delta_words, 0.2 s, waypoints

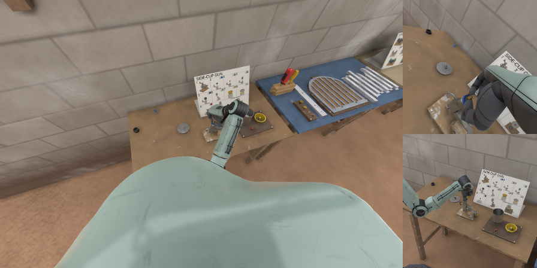R 79 705 488, 0 100 0, -60 0 80, 7, tips 23 37 129, 24 73 131, 8 54 85, -14 50 76. Base. Camera 863, 0 87 49, 100 0 0

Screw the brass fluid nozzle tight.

R right 0 open 1t499500500i500502500m500499505r500498503 B500500500
